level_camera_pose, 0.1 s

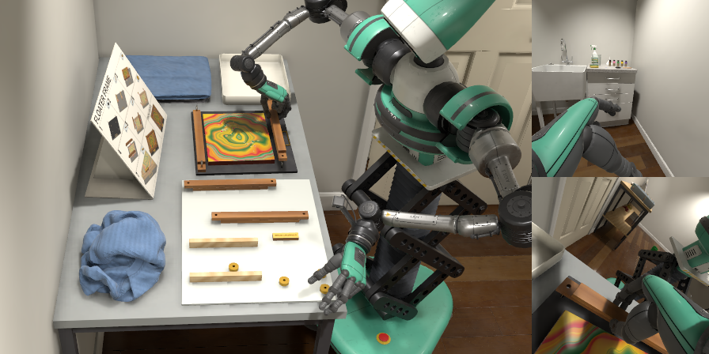R 113 1229 1834, 5 100 -2, 99 -5 9, 19, tips 14 29 124, 24 62 126, 6 63 125, -10 43 56, -22 42 51. L 197 1148 1015, -66 67 -34, -17 30 94, 96, tips 15 12 123, 24 -106 124, 6 -106 126, -10 -40 67, -21 -39 59. Base. Camera 1300, 4 63 78, 100 -7 0
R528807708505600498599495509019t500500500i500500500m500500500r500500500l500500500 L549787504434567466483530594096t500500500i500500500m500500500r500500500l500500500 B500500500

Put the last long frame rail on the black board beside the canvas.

R528808709505600497599496510004t502520494i499490497m500490496r499500501l501499501 Ll500500501
